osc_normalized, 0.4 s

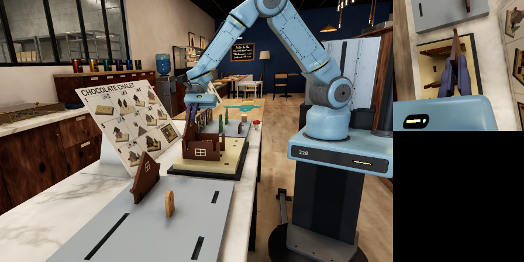R 497 -332 973, 70 27 -66, 35 -94 0, 6. Base. Camera 1069 142 1132, -76 -59 -27, -61 79 -5

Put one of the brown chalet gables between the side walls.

[-0.003, -0.001, -0.142, 0.000, 0.000, 0.000, 0.87, 0.000, 0.000, 0.000]
